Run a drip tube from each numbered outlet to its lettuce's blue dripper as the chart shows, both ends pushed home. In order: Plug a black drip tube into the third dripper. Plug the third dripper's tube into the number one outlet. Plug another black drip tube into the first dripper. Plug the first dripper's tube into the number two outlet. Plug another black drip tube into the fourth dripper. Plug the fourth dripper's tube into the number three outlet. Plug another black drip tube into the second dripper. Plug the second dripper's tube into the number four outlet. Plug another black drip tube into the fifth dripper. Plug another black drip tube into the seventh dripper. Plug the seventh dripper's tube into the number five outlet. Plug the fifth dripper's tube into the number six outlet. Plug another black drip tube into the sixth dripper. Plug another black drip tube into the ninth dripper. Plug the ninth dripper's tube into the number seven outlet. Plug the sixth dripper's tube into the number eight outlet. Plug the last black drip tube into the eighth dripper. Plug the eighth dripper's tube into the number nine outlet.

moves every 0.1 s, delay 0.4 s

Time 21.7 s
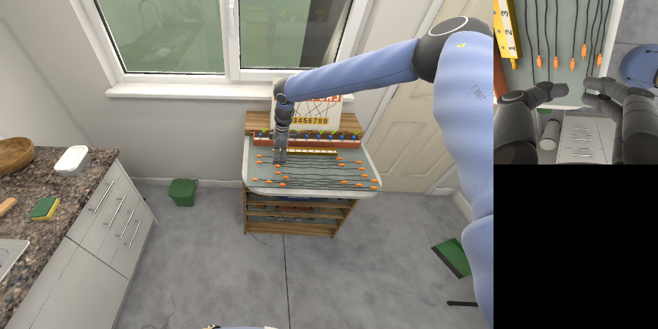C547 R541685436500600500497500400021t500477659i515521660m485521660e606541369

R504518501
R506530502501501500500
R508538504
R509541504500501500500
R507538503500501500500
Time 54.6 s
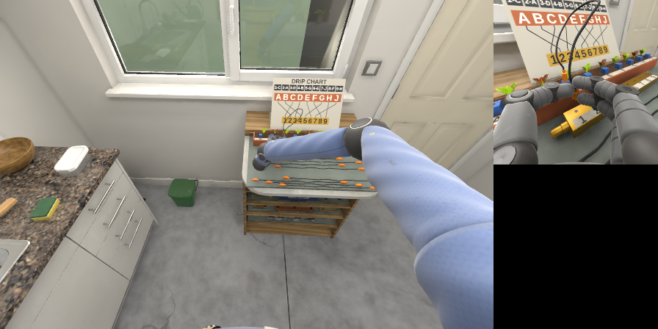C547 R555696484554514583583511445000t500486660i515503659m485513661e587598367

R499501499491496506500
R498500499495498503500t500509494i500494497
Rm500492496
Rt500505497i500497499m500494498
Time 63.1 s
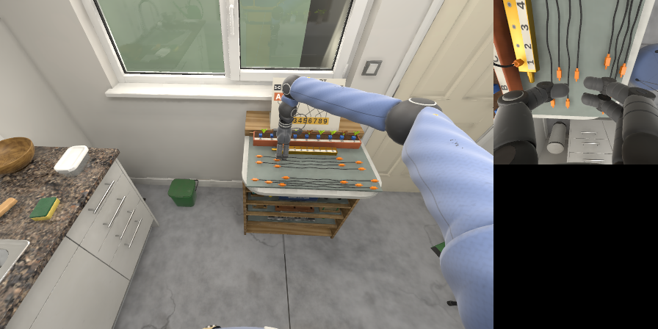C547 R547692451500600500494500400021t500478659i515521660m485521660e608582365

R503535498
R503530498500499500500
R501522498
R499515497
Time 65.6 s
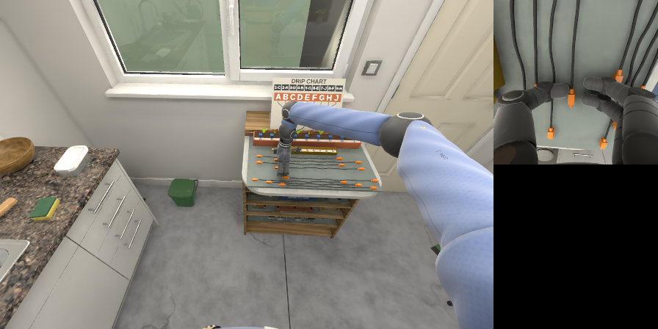C547 R549717446500600500502500400021t500478659i515521660m485521660e608591363

R499495499
R499492499
R498490501
R497492503500499500500
R497498504
R497504502
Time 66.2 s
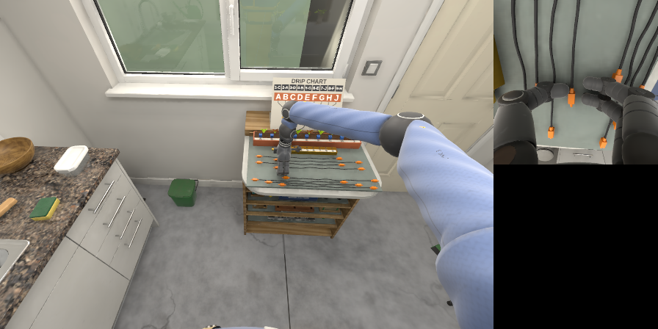C547 R549716446500600500502500400020t500478659i515521660m485521660e608591363

R498506500
R499504499
hold
hold
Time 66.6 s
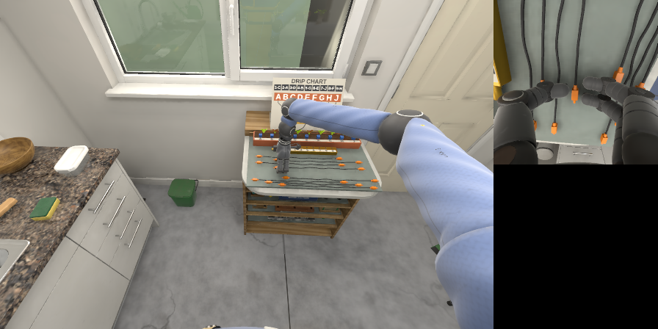C547 R548714448500600500503500400020t500478659i515521660m485521660e607589364

Rt500498500
Rt500498501
hold
hold
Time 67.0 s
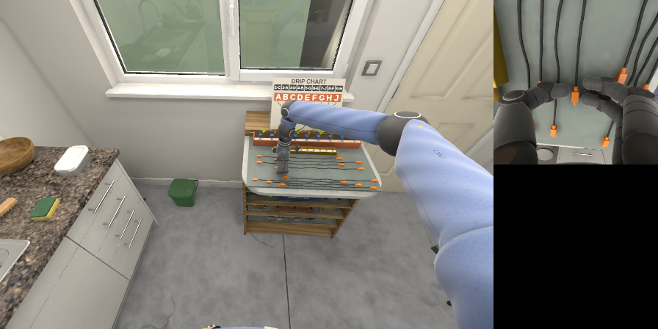C547 R548716448500600501503501400019t500479658i515521660m485521660e606591364

R498498499
hold
hold
Rt500502500i500499500m500499500
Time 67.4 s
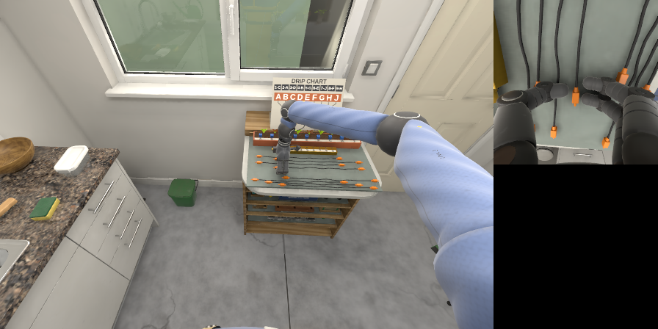C547 R548716448500600500503500400021t500477659i515521660m485521660e606591364

Rt500505500i500495500m500495500
R499499498t500505500
Rt500505500i500495500m500495500
Rt500504500i500495500m500495500
Rt500503500i500495500m500495500
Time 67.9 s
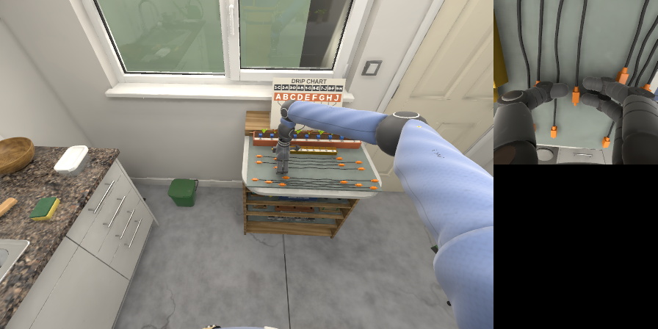C547 R548716448500600500503500400021t500477659i515520660m485520660e605591364

Rt500498500i500495500m500501500
Ri500495500
Ri500495500
Ri500495500
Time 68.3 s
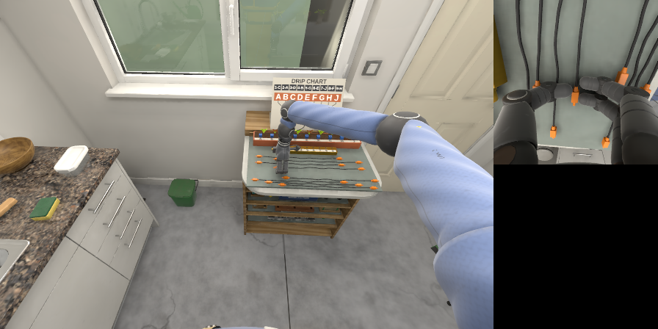C547 R548717447500600500503500400009t500483659i515514660m485515660e605591364

Ri500495500
Rt500502499i500499499m500499500
Rt500506497i500497497m500496498
Rt500508496i500496497m500494497
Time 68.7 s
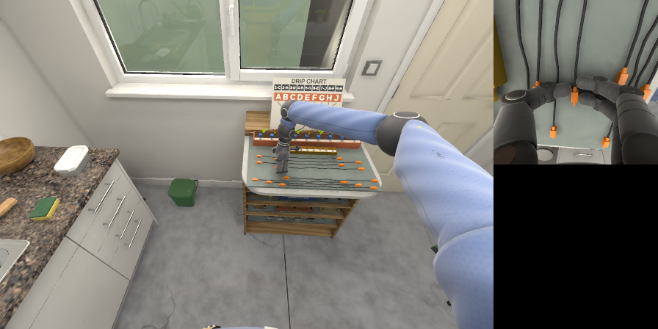C547 R548717448500600500503500400008t500481659i515509660m485516660e605591364

Rt500505498i500498498m500496498
Ri500498499
Ri500497499
Rt500505498
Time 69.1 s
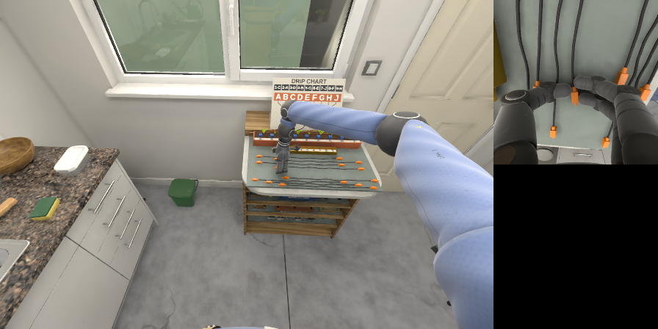C547 R548717448500600500503500400006t500483658i515506660m485515660e605591364

Rm500495498
hold
Rt500505498i500496498
R499497499
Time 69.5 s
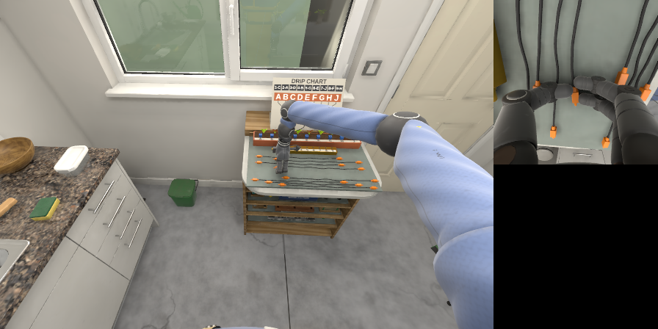C547 R548717448500600500503500400004t500484658i515506660m485515660e605591364

R499494499t500506497m500494498
R499489499i500496498
R499485499
R499484499i500495497
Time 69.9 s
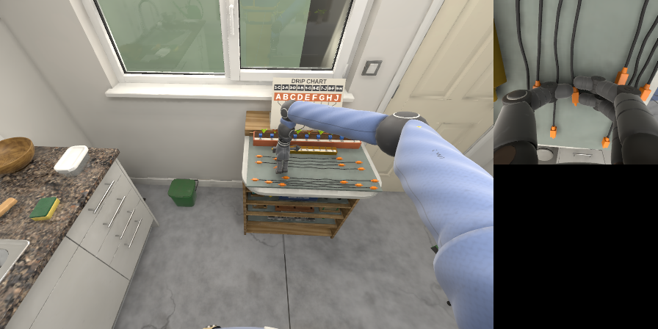C547 R548717448500600500503500400004t500484658i515506660m485515660e605591364

R499485499t500507497
R499489499m500493497
hold
Rt500507496i500495497
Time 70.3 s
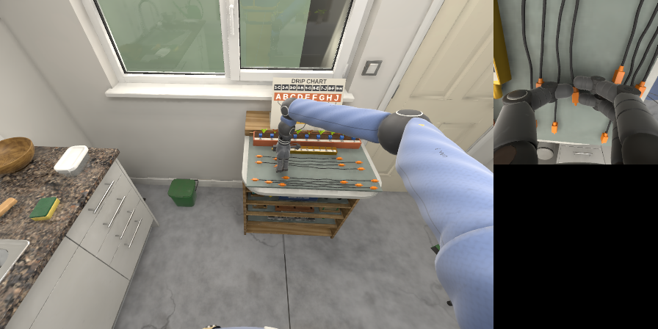C547 R548713448500600500503500400003t500484658i515506660m485515660e607589364

hold
Rt500508496i500494497
R499498498m500492497
R494498497
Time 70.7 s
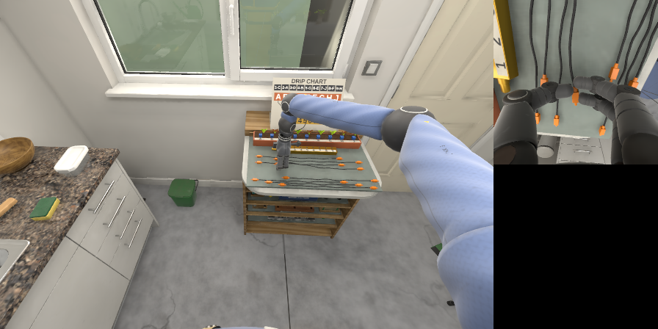C547 R548709448500600500503500400003t500485658i515505660m485515660e608587365

R487497496501499499500
R474496492502498497500t500509495m500491496
R462494489503498495500i500493496
R450493487503497493500
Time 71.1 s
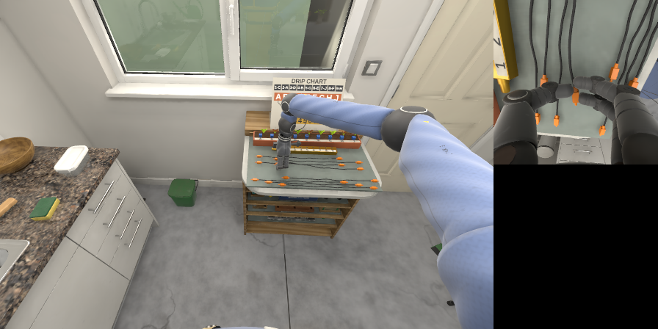C547 R548709448500600500503500400003t500485658i515505660m485515660e608587364

R444492485504496492500e456486515
R442493483505495491500t500510495i500493496e446472519
R442492483506495490500e439474517
R442492483506494489500e434489512
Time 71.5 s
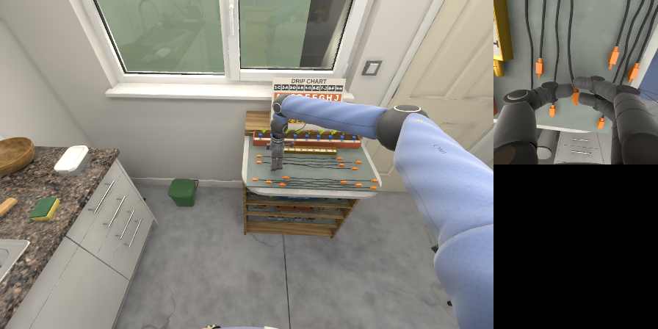C547 R538708445504600503505503400002t500485658i515505660m485515661e602587366

R443493484506494488500e431496507
R443494483507494488500
R443493484507493487500
R446493486507493487500
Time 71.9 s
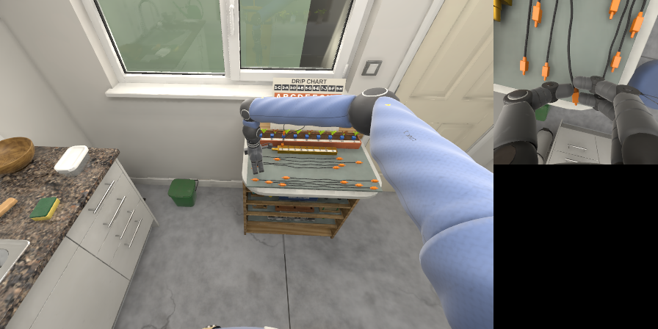C547 R515706439516598511512509401002t500485659i515505660m485515661e582578373

R450493489508493486500
R460492499508493485500e422498485
R472490511509492485500e424494483
R488486527510492484500e438496481
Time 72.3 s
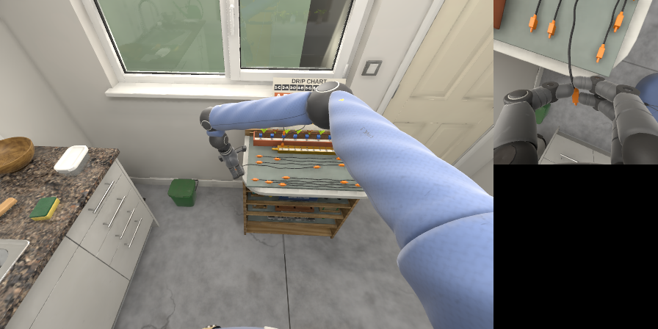C547 R491703433531592523524515404002t500485659i515505660m485515661e553576375

R502485539510492484500
R515485546509492484500
R523486548510491484500e481521489
R529488546510491484500e496529493
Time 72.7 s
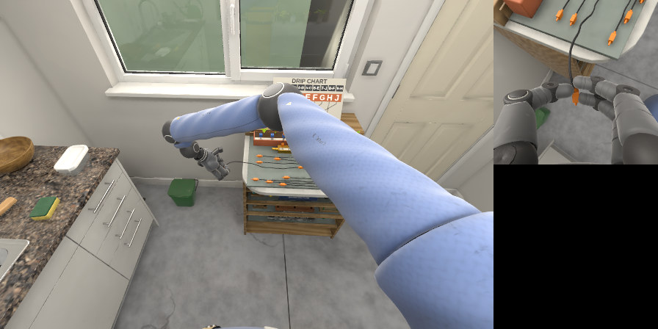C547 R475699434546581537538520410002t500485659i515505660m485515661e522574369

R534491543510491483500e507534495
R539493541511490483500e517534499
R542493539511490482500e524530501
R544491537511490482500e531526504
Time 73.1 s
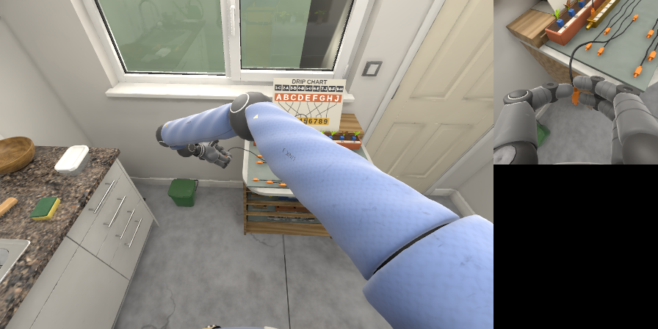C547 R479693453557562553553521418002t500485659i515505660m485515661e507578363

R545488535512490482500e536522506
R545486533511490483500e541516508
R544486530510491483500e543511509
R539491528509492486500e538511506
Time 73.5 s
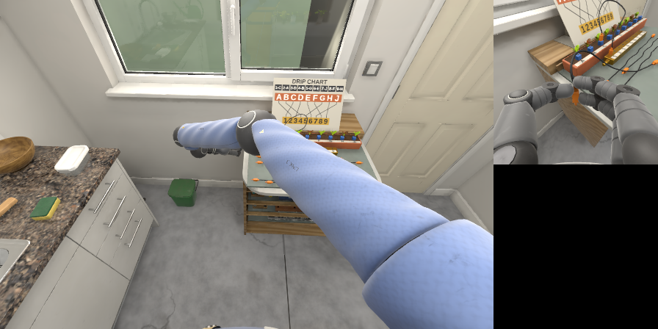C547 R493688472562539568568516429002t500485659i515505660m485515661e512590362

R533501525507494490500e528511503
R526509522e516514499
R519513519501498498500e507516496
R512512513e503515495
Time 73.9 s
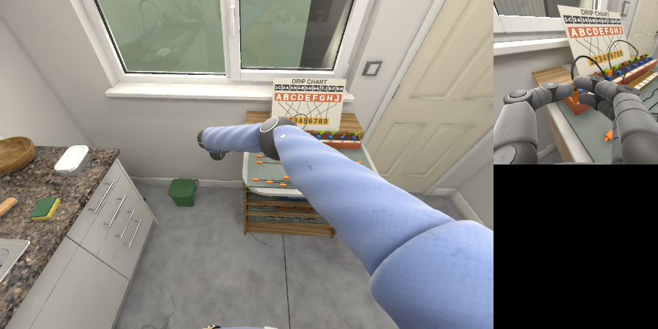C547 R510682487558513580580507441002t500485659i515505660m485515661e527596366

R508508508e502512496
R506504503500499500500e501509497
Re500506498
hold
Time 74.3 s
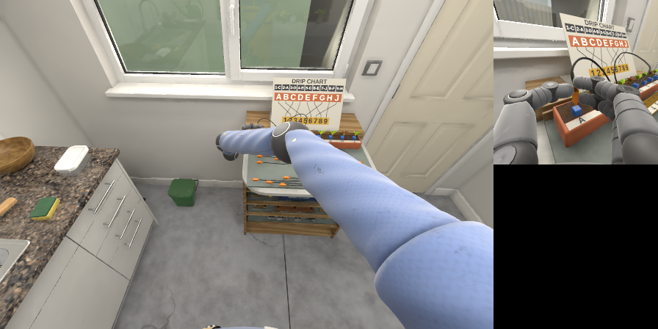C547 R521685497555502583583503445002t500485659i515505660m485515661e534601366

hold
hold
hold
hold
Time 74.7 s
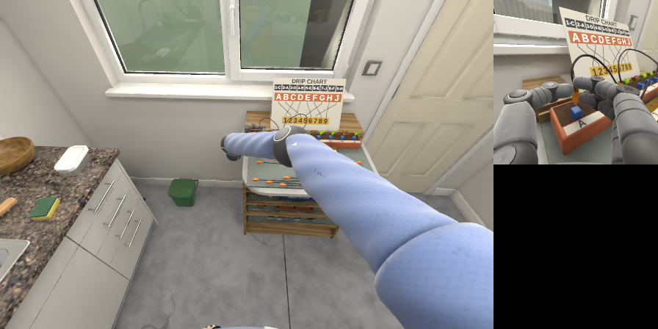C547 R523687500555502584584502445002t500485659i515505660m485515661e536603365

hold
R500499498
hold
R500498498
hold
R500499499t500513492i500490494m500488494
R500503500498498498500t500516490i500487492m500485492
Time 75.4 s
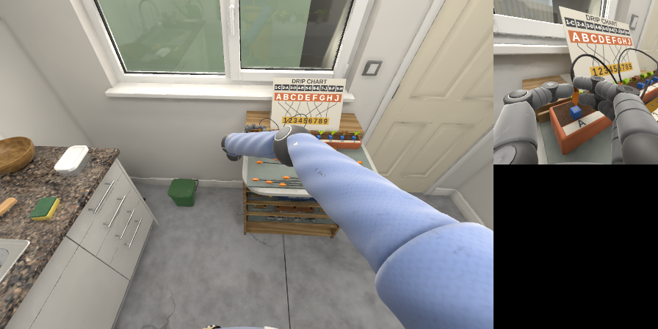C547 R523688500554502584584502446002t500485659i515505660m485515661e536603365

R500505500497496496500e503503499
R501505501497497496500m500485492e505504499
R501505502498498498500t500516489e502507498
R500504502e500508497
R500502501e499509496
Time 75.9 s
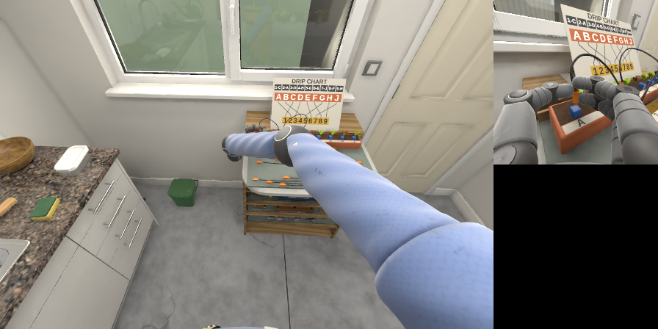C547 R523689501553502585585500447001t500486659i515504659m485515660e537603365

R500501499e499507497
R500502498e499507497
hold
hold
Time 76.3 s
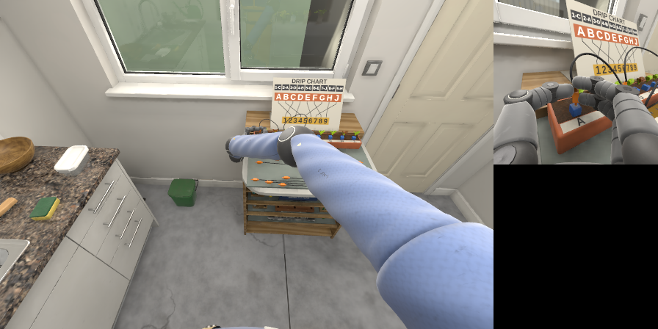C547 R524691502551503586586496449001t500486658i515504659m485515660e539603366

hold
R500500498t500515491i500489493m500486493
Rt500512493i500491495m500488495
R502500498t500510495i500493496m500490496
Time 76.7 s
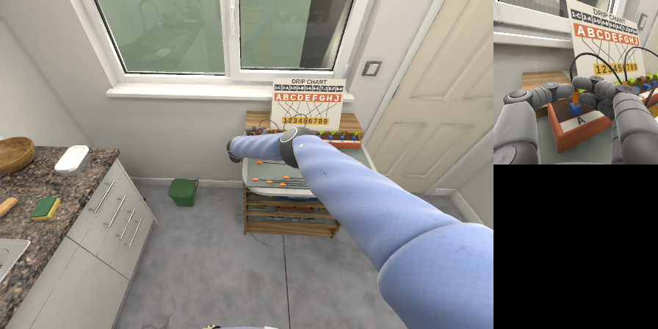C547 R524692502551503586586496449001t500486658i515504659m485515660e541604366

R503500499t500509495i500494496m500491496
R504501499t500508496i500494497m500492497
Ri500494497m500493497
Rt500507496i500495497
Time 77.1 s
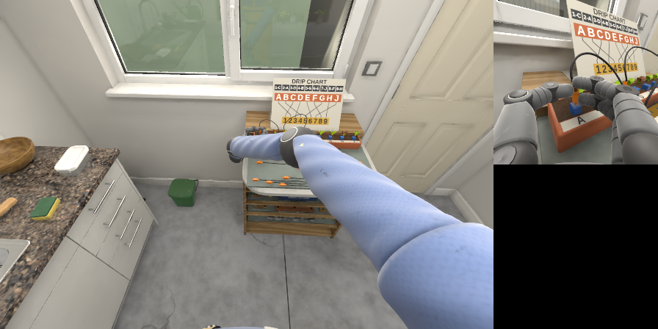C547 R524692502551503586586496450001t500485659i515504660m485515660e541604366

hold
Rm500494498
Rt500507497
Rt500509496i500494496m500493497
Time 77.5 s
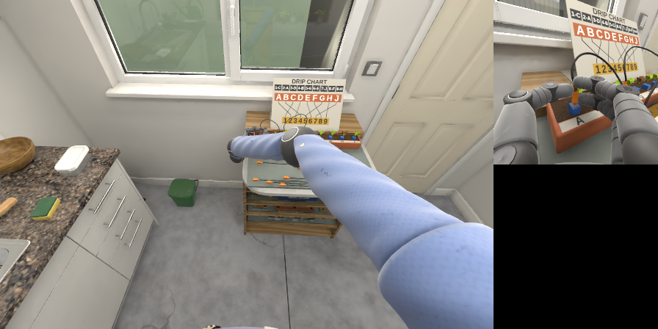C547 R525692502551503586586497450002t500485659i515505661m485514660e542604366

R502500498500500501500t500515491i500488492m500487493
R502499498500500502500t500522485i500482488m500481489
R502501499t500523484i500482487m500481489
R500504499i500483488
R499508498
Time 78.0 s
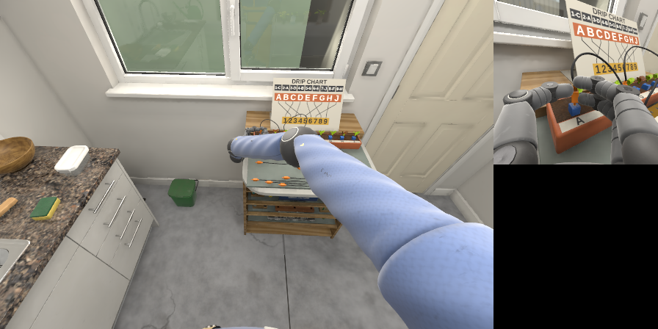C547 R525692502551503586586497450002t500485659i515505661m485514660e542604366

R500512498
R500513498
R500515498t500521486
hold
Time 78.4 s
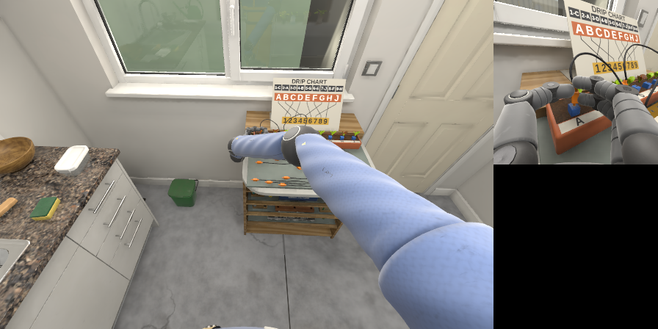C547 R525692503551504586586499449000t500486658i515504660m485513660e542603367

R501510498
R501505498
R501499498
R501498498
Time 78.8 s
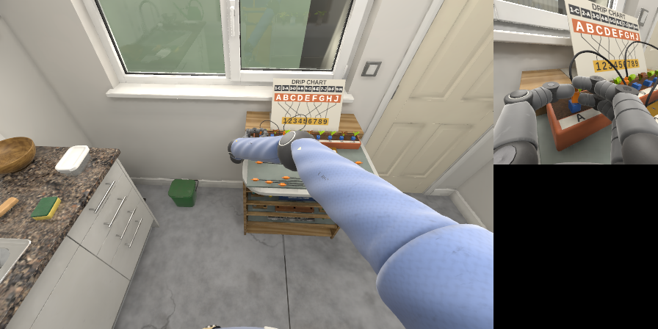C547 R525694504551504586586499449000t500487657i515504659m485514660e540607366

hold
hold
R499497498500500500500
R499497498
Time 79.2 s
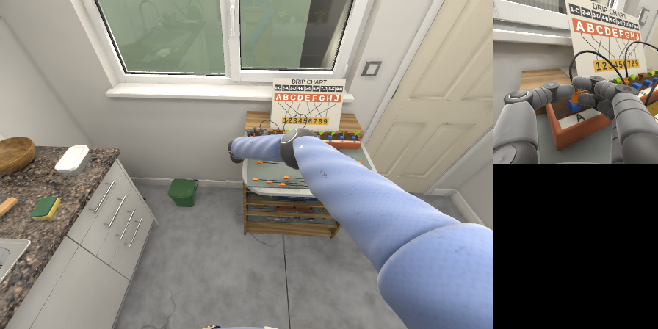C547 R525694503550505586586498450000t500487657i515503659m485514660e541605366

hold
hold
hold
Rt500516489i500489491m500485491
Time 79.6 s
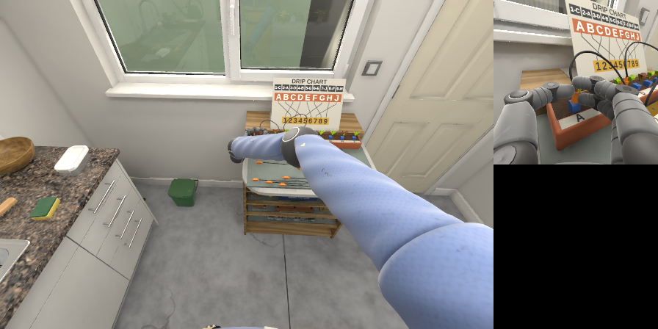C547 R525694502550505586586498450000t500487658i515503659m485514660e542604366

R499497498t500504496i500503497m500496496
Rt500493501i500515501m500505500
Rt500491502i500516501m500507500
Rt500491502i500515501m500507500
Rt500495500i500507500m500504500
Rt500499499i500501500
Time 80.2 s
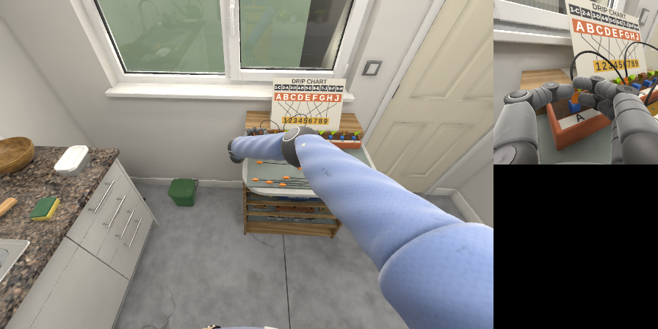C547 R525694502550505586586498450001t500486658i515506659m485514660e542604366

hold
R499499497t500501500
R498499494
R494497487
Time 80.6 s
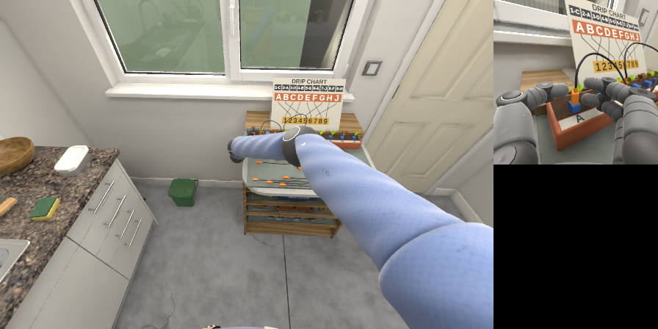C547 R525693502550505586586498450023t500477659i515522660m485521660e542604366

R490494481
R484493473
R480494465
R481495460499500500500
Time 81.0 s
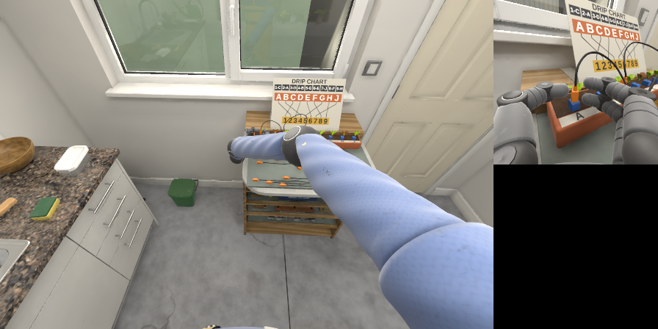C547 R524694500550505586586498450021t500477658i515521660m485521660e543604366

R485494459496499500500
R497494462490497500500
R511493467484494501500
R526492472478491503500e568465507
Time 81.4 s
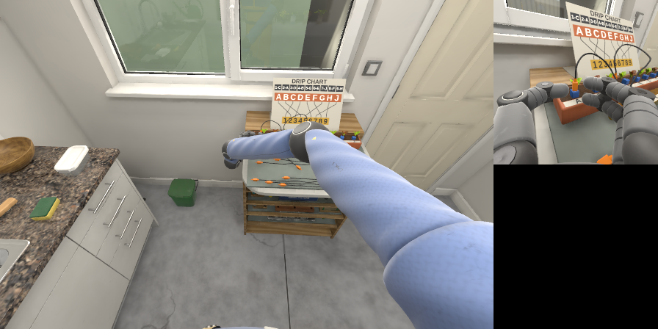C547 R517691488550506587587498450021t500478658i515521660m485521660e548601368

R535491476473489503500e572449506
R540493477470488503500
R540494477469488504500
R541495478468488504500
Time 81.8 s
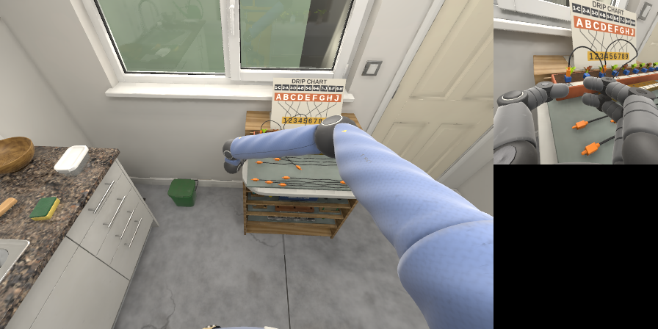C547 R518690473543523587590491458021t500478658i515521660m485521660e567597370

R541496478468487504500
R540498479468487504500
R541499479468487504500
R541500480468487504500
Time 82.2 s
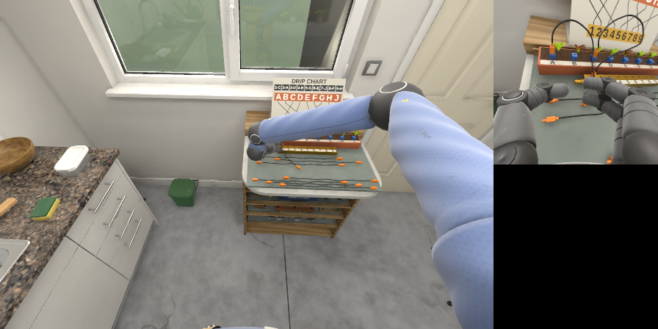C547 R534689463527559576596482480021t500478658i515521660m485521660e596574371

R540501480468488504500
R537502482470489504500
R532502484474490504500
R524502488481493503500
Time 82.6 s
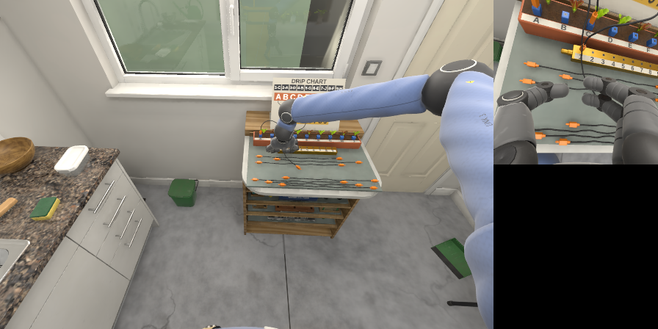C547 R551689454511588546598484506021t500478658i515521660m485522660e619559364

R515501491487495502500m500499500
R507500495
R502498497497499500500
R500498499
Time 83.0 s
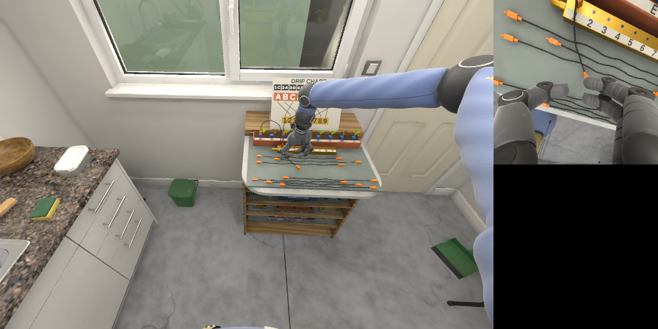C547 R565691446502600509596496526021t500478658i515521660m485522660e624556361

hold
hold
R502506499500498499500
R506515500500494499500
